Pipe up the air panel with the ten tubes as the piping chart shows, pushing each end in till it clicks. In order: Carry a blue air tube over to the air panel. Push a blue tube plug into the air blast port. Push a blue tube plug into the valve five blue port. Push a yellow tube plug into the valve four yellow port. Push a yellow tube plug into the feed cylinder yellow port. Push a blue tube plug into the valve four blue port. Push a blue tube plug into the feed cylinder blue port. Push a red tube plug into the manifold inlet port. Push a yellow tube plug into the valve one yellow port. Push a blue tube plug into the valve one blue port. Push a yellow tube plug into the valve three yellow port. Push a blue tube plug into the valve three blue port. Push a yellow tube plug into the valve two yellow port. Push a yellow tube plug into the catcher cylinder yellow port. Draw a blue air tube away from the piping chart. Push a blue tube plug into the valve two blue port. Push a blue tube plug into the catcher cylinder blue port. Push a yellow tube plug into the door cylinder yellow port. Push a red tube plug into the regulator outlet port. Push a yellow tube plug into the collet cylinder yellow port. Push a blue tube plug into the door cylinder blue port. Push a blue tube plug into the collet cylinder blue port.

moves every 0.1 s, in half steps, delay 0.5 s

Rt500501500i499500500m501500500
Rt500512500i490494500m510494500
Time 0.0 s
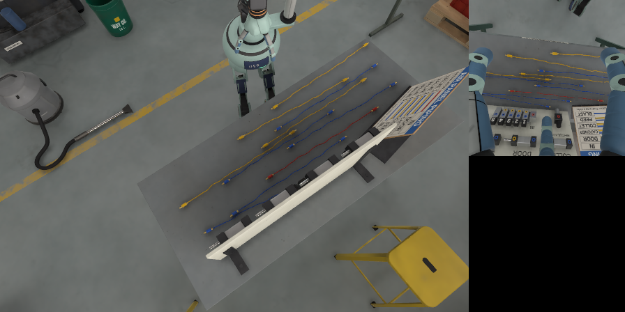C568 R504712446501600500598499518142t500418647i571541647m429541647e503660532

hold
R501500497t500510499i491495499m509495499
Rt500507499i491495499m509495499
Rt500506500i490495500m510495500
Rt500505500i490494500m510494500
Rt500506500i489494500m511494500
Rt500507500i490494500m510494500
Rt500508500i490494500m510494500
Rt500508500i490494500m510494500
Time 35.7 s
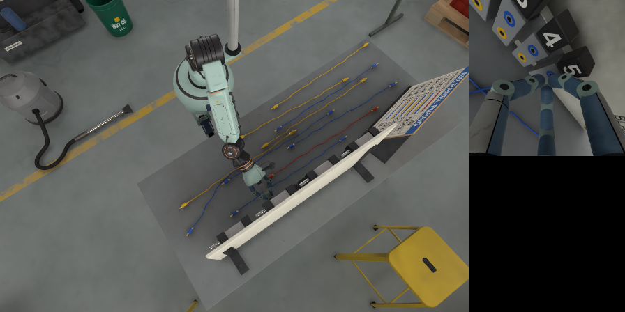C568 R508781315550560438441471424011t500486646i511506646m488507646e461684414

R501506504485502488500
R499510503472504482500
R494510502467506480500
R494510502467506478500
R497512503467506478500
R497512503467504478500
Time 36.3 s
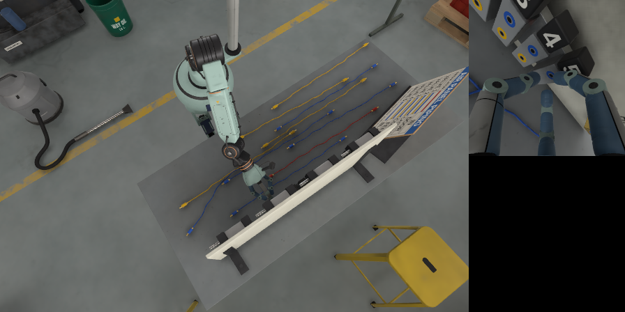C568 R508782315551559437441471425021t500481646i516509647m484509647e461684414

R497510503469504479500
R498508505477504483500
R501506504488502489500
R503502501
hold
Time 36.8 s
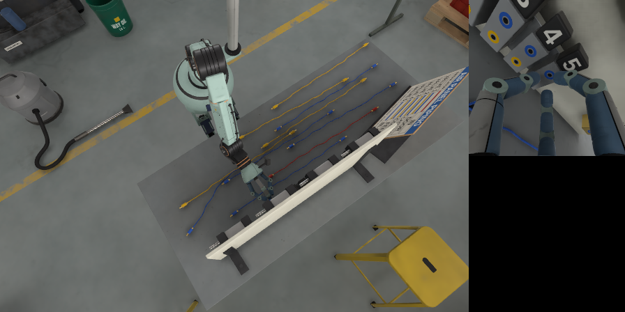C568 R508784315556530423432463437022t500481646i516509647m484510647e463691408

hold
Rt500496500i504502500m497502500
hold
Ri503502500
hold
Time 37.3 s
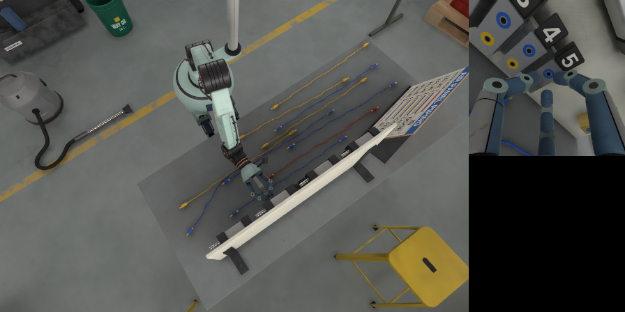C568 R507785316556511418426461445022t500481646i516509647m484510647e465699402

R494498506
R482494521
R465486533501502502500
R444476539501510504500
R428470532505518507500
R418468514509528507500
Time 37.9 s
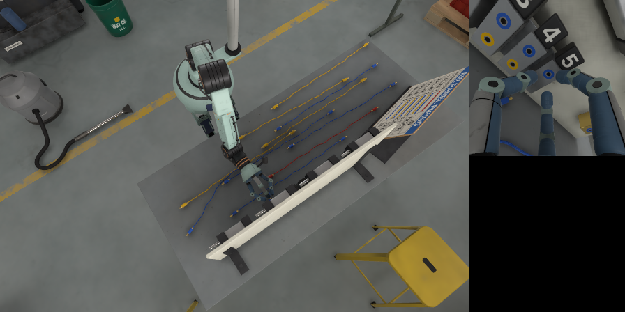C568 R507785316556510418426462445029t500477646i520511647m481511647e465699402

R415472494512534509500
R419478482512536509500
R426482477513536508500
R431488473515536507500
R434492468515536507500
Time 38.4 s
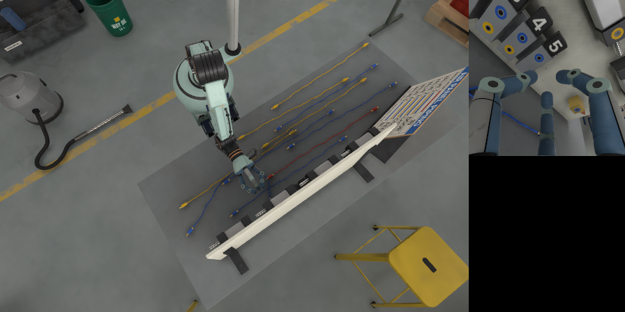C568 R496780324550513414424460449029t500477646i520511647m481511647e461691407

R437494467513538508500
R437498467515538505500
R441502466516538503500
R441506464516538503500
R442512463516536503500
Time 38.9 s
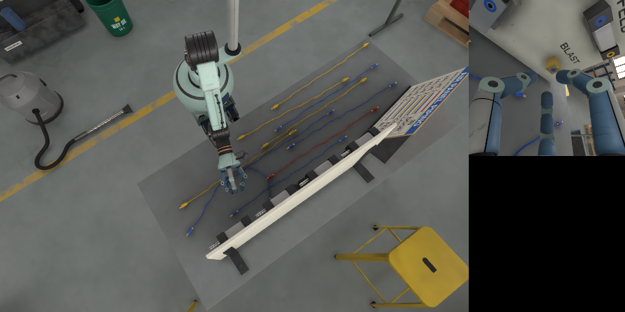C568 R474775320520526406414460470029t500477646i520511647m481511647e457681417

R442518463515536501500
R444522462515536499500
R444532460515538499500
R446542460516536498500
R451554464516534497500
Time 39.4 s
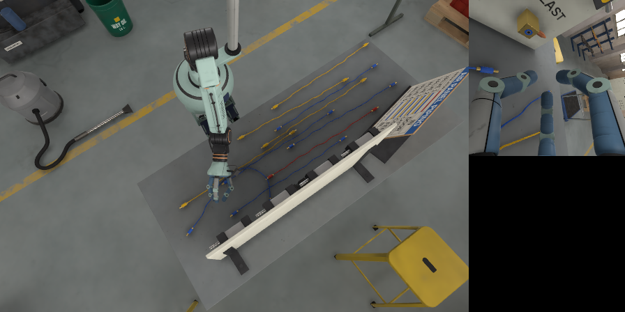C568 R456775311488539409409459494029t500477646i520511647m481511647e456680418

R459564468513532495500
R467568473509528497500
R478558480506518498500
R490540489502508499500
R497518497
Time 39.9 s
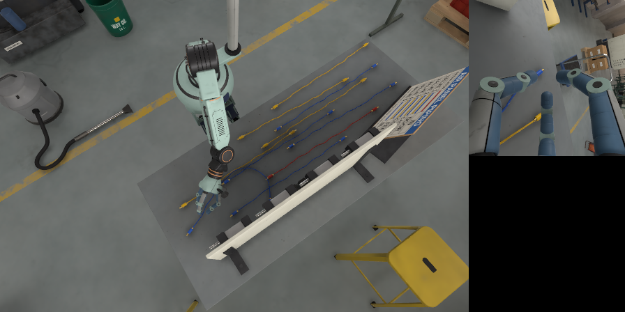C568 R441783301461552424411459518029t500477646i520511647m481511647e457688408

R500506500500500500500
R500500500
hold
R496500495
R488504485
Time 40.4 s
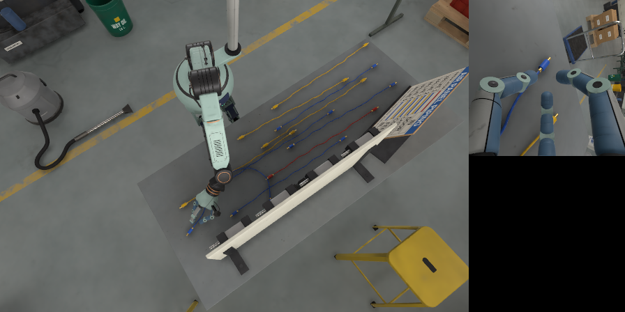C568 R433799295448559438415460533029t500477646i520511647m481511647e457703397

R478510474
R471516466500498500500
R470524464500496500500
R477532470500496500500
R482534479
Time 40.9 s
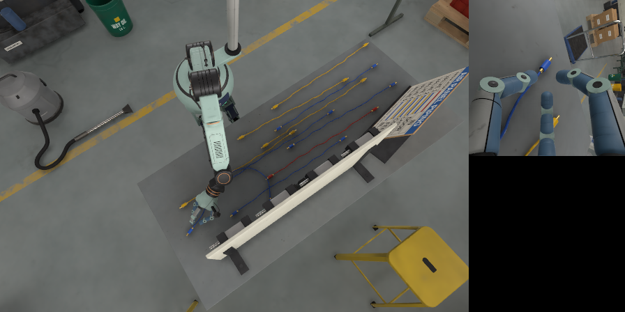C568 R432799294448559438415459533029t500477646i520511647m481511647e457703396

R492530488
R496524495t500508501i495497500m505497500
R497522499t500506502m503496500
R496520501t500501502m502495500
R498518501i495497500m497497501
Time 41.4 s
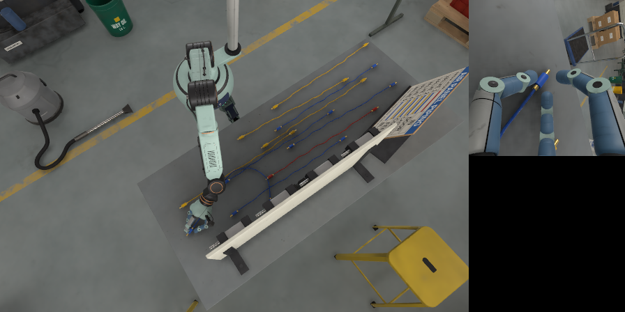C568 R425806286450559437414459531029t500477646i520511647m481511647e453711391

R496518501t500498501i496498498m500495499
Rt500501500i493496496m504492497
R496516501t500504499i491495494m508490495
R496514501
R496510501
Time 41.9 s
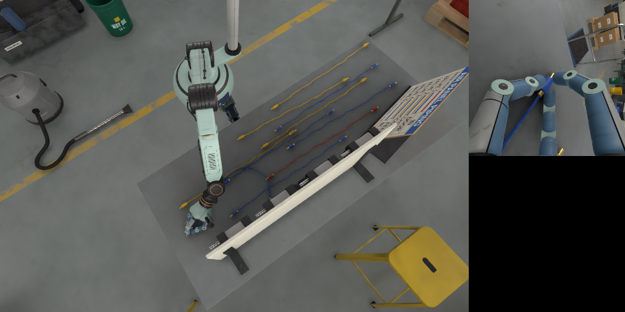C568 R425808285450558436414460531014t500489644i515509647m488512646e453714389

hold
hold
R498508501
hold
R498502501
R496496501
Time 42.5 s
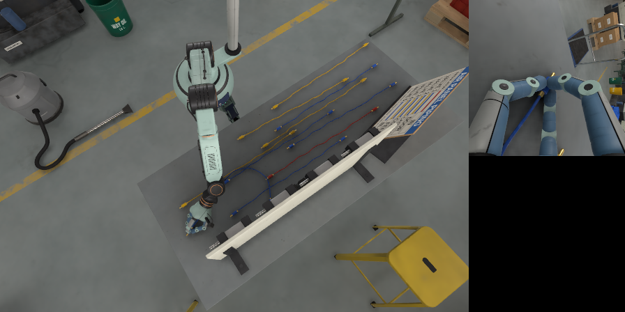C568 R425808285450558436414460531006t500491644i507504643m489512645e453715389

R498488501
R501476502i500500501m504492497
R503462503t500504498i502501502m501493498
R504454505
R504452505t500502499i504502502m498495500
R504462505m499496500
R503480501m500496499
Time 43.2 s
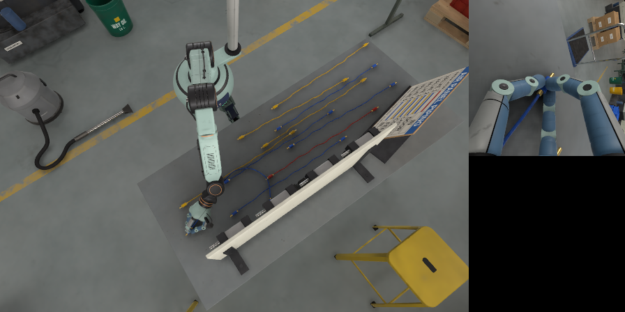C568 R424807285450559436414459531005t500489645i505503642m490510645e452713390

Rm503497498
R500500500
hold
hold
hold
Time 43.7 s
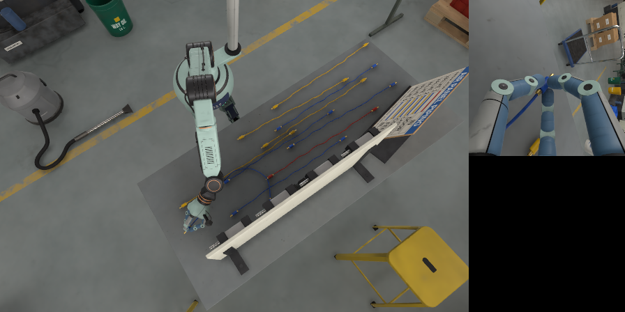C568 R425796286450559436414460531010t500488646i509505644m486509646e452706394

R500498500t500505498i498499499m506497498
R500496500t500506497i496498498m508496497
R500496500
R500496500m506494497
hold
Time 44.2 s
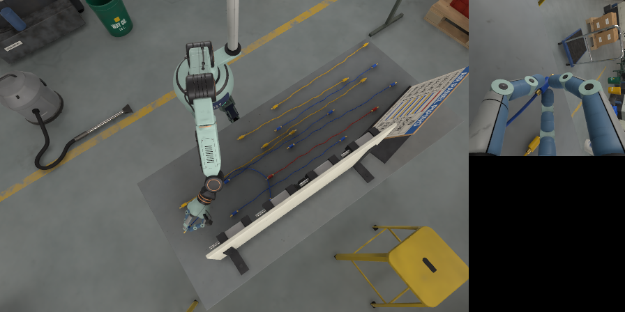C568 R425795286450559436414459531010t500488646i510505644m486509646e452706394

Rt500504498m504493497
Rm503493497
hold
R500498500500498500500i501500501m503494498
R503486503495492504500t500504499
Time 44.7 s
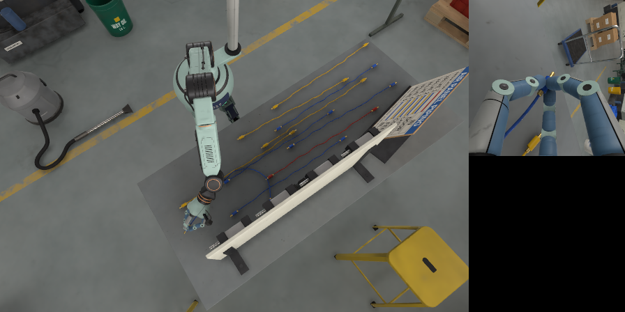C568 R425794286450559436414459531006t500490645i506504643m489511646e452705394

R508474506491484505500t500503499i501501501m503495498
R517474511487478507500
R520476514486474509500i501501500m502495498
R524482515484472508500
R526486514485472505500m501495499
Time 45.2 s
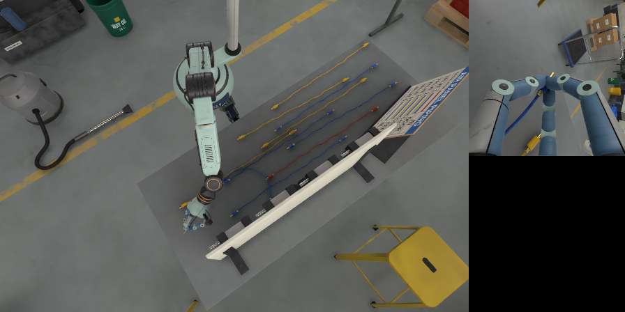C568 R425794286450558436414459530007t500489645i507504643m488511646e452705395

R526488514487472505500i501500501m502496499
R527490516487472505500m503496498
R528492513489470504500t500504498i499499500m505495497
R528494513490468501500i497499499m506494497
R528494513492468501500t500505497i497498498m506494496
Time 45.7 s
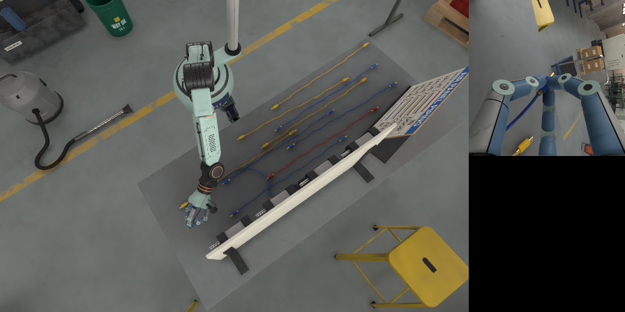C568 R431787289462546419412456516008t500489646i508505644m488510646e452697400

R528494513496468499500t500506497i496498498m507494496
R528496513500466500500t500507497i497498498m508493496
R529496511502466499500t500507497i497498498m508492496
R529496509504468499500
R528498507508468499500t500506497i498499499m506492496
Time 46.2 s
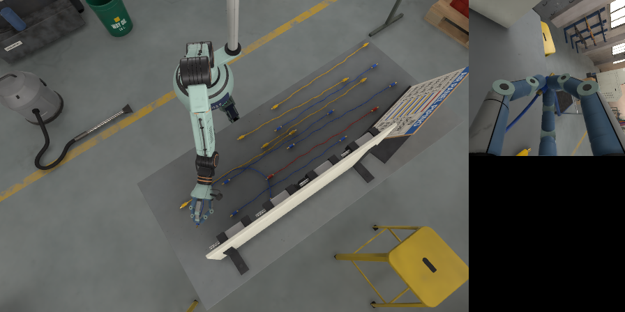C568 R438785293484536408412453497007t500489645i507504644m488510646e450693402

R528498507511468502500t500505498i500499500m505493497
R529498505512470504500t500504498i501500500m504494497
R530498502514470504500i502501501m503494498
R532500499516470503500t500503498i502501501m502495498
R533504497517472505500t500503499i502501502m501495499
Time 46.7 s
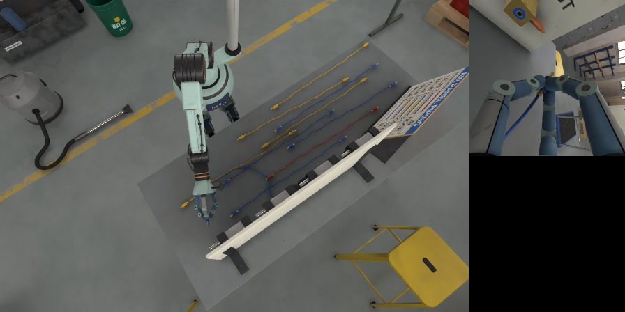C568 R447783296512536408416454471005t500490645i505503643m489511646e446691404

R534506494515472507500i502501501
R533508486516472509500t500504498i500501500m503495498
R531510479516476509500t500503498i500501500m503496498
R529512473510486505500t500502499i501501501m502497499
R524512472i502501501
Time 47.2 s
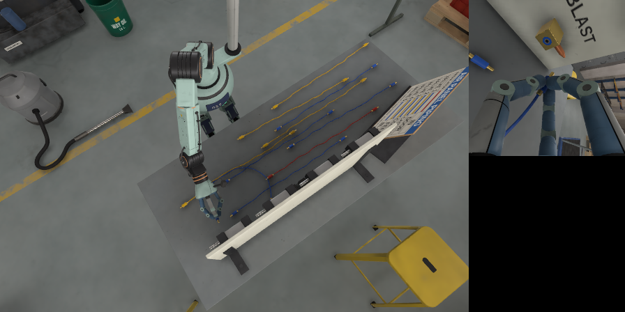C568 R456783297534548419429456444007t500489645i507504644m488511647e443689405

R517510481500498500500t500503499i501500500m503497498
Rm504496498
hold
Rm503496498
hold
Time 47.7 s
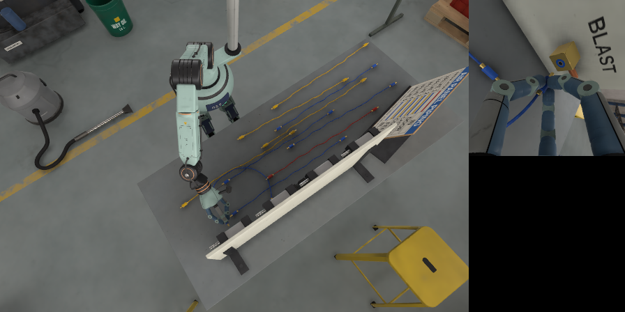C568 R464786292545559433444460428008t500489646i508505645m487510647e443694401

hold
hold
R506492492501502502500
R509486484503506503500
R509492484
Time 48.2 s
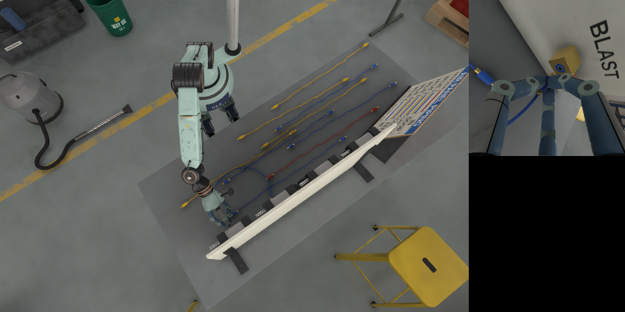C568 R466787290545559433444460428008t500489646i509505644m488510647e443696399

R506498487
R502504493
R501502496
R501502496
R501502496
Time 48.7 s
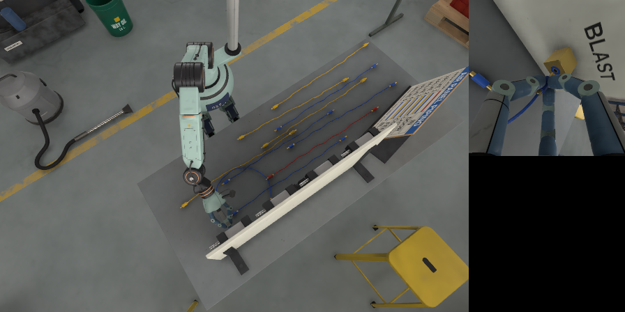C568 R467785288543560432443460428008t500489646i509505644m488510647e444696400

R501500497
R504500499
R503500497t500500499m503496498
R503500497t500495502i503501502m499499501
R501500497
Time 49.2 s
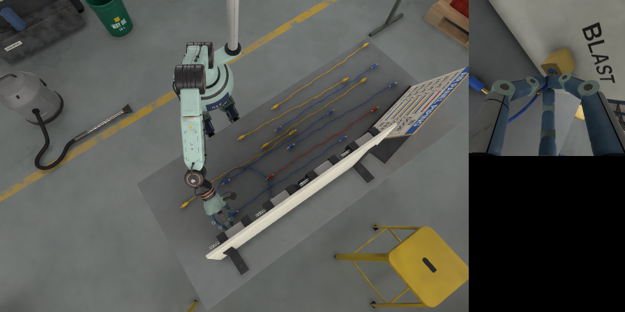C568 R467786286543560432443460428008t500489646i509505644m488510647e445698398

R501500497
R502500495i501501501
hold
R501500497
hold
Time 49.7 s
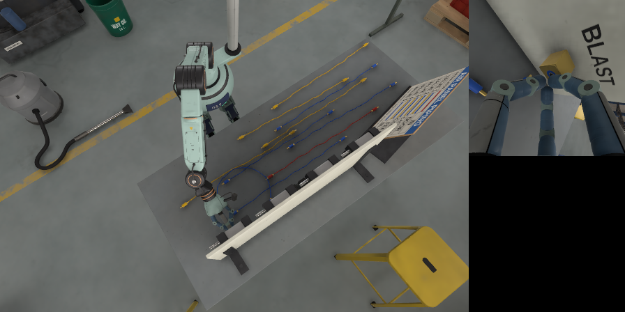C568 R468786285543560432443460428007t500489646i510505645m490506646e445698398

hold
Rt500494500i505503500m495503500
hold
Rm495503500
hold
R500502500499500498500
R501504502488498491500
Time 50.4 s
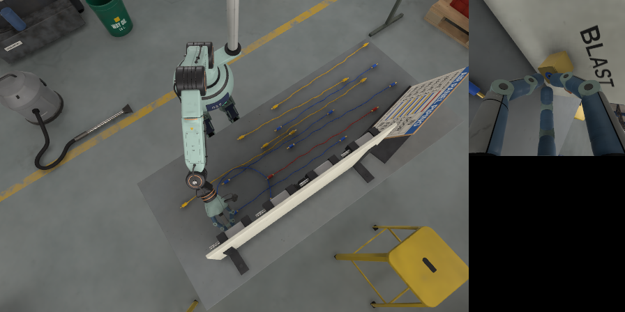C568 R468786284543560432443460428010t500487647i511507647m489506646e445699398

R498508505475498483500
R495510504469498479500
R492510503467500480500
R493510505467500478500
R495510504467498478500
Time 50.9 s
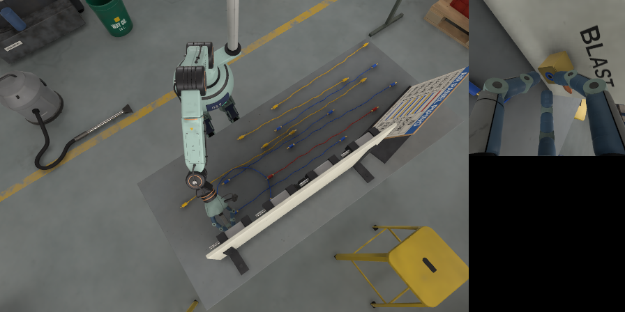C568 R469786284543560432443460429022t500481647i516509647m483510646e445699398

R495510504469498479500
R495510504472500482500
R499506503483500489500
hold
hold
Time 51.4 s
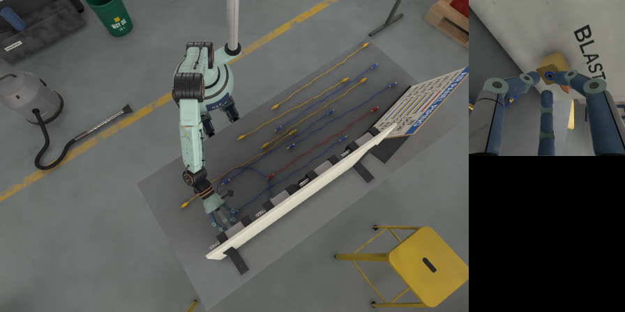C568 R468788285552532421436453439022t500481647i516509647m483510646e442704394

hold
hold
hold
Rt500496500i503502500m497502500
hold
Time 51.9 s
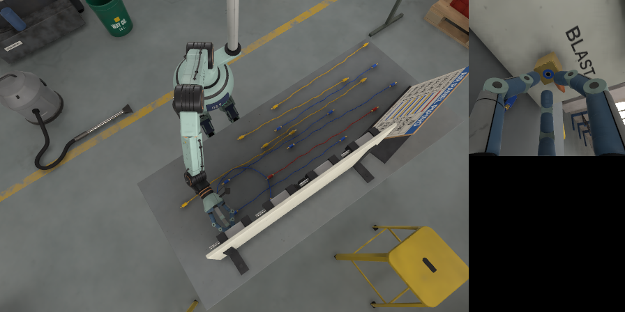C568 R467789286555511417431450448022t500481647i516509647m483510646e441713389

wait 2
R494498508
R485494522
R475488536501500502500
R468482547506502504500
R469478549514506510500
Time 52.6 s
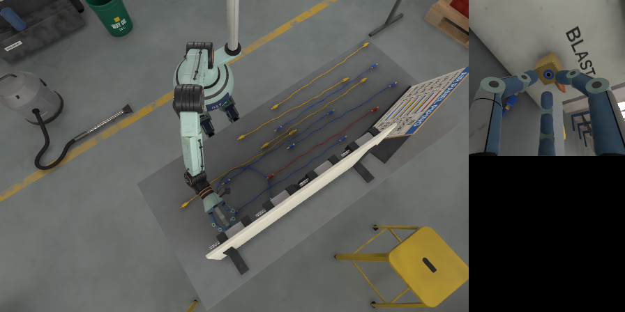C568 R467789286555511417431450448029t500477647i519511647m481511646e441713389

R474476545522508514500
R483482536527510516500
R492496526529510515500
R500514513529510515500
R508530497529510517500
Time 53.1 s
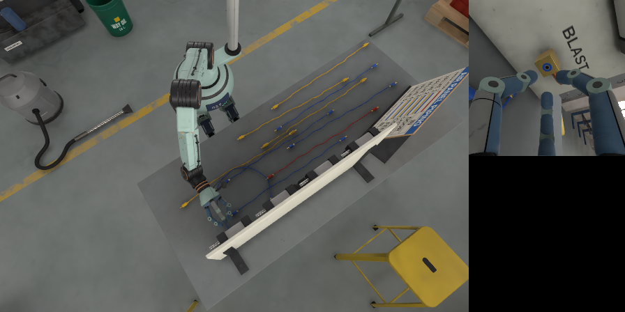C568 R462787293554513417431450447030t500477647i519511647m480512646e438707392

R511538488527510516500
R512540485526510512500
R510538486520508510500
R506536487513504506500
R505526490
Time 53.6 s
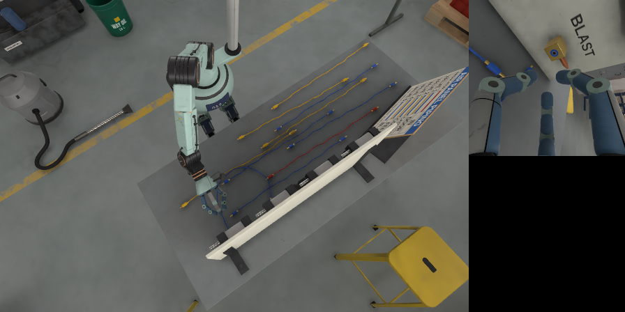C568 R458785302543539419432454442030t500477647i519511647m480512646e441692403

R502512495
hold
hold
R500500500
R501500497t500506500i495497500m505497500
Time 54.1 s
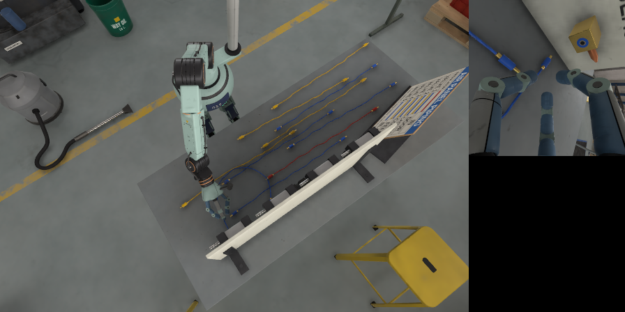C568 R460796299533558426432459438030t500477647i519511647m480512646e445694401

R505502483t500504499i498499499m502499499
R510506469t500505498i494496497m506496497
R516512454501500502500t500505500i496497500m504497500
R519516447t500503501i497498501m502499501
R519526451t500503501m501499501
R514530461t500504500i496498500m503498500
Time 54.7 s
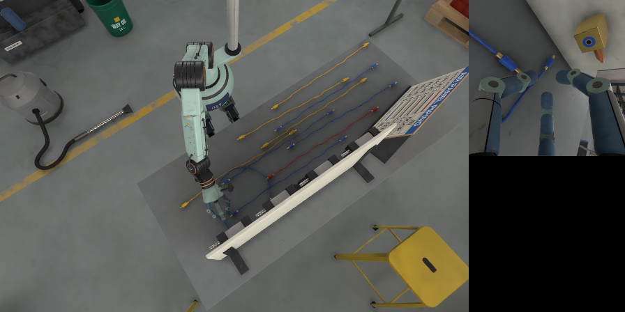C568 R460798298533558426432460438028t500478647i519511647m481511647e445695400

R508528476
R503522490m503498501
R501512497t500503499i496498498m503498499
R498506501t500506497i492496496m507496496
R488504502t500507497i491495495m508495495
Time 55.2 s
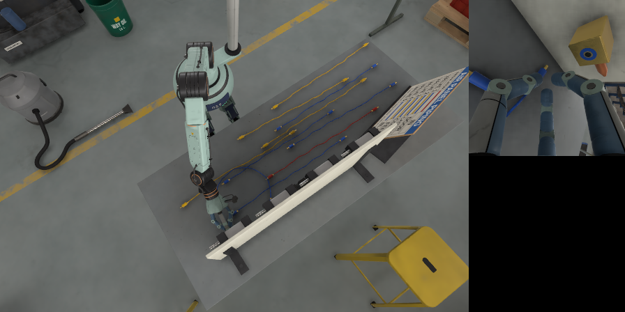C568 R464801286532559426433460438015t500485647i514508647m486508646e447704394

R475504507
R465502510
R463502509i497498498
R465502508t500504498i498498499m504495497
R469500509t500503498i499499499
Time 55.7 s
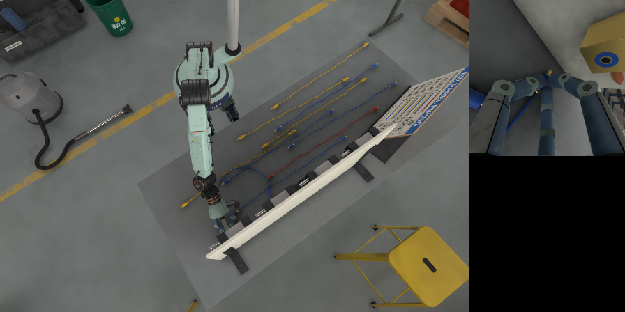C568 R466806283532559426433459438005t500490646i508504645m490507646e447709391

R481486511t500499500i502501501m500497499
R488470515t500492501i509505502m493501501
R487468528t500487502i513508503m489505502
R483476542t500488501i512507502m489506502
R483488542
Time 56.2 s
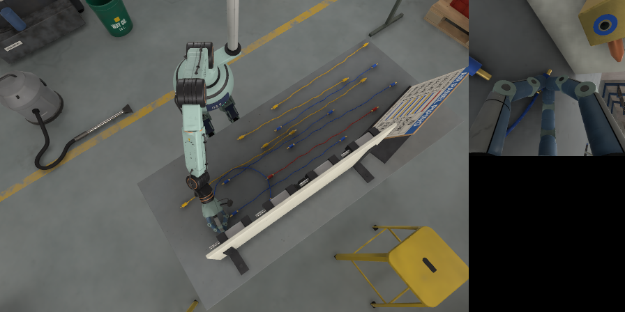C568 R458806285532559426433459438001t500491645i505503644m492508645e443708392

R486498532
hold
R498502505
hold
hold
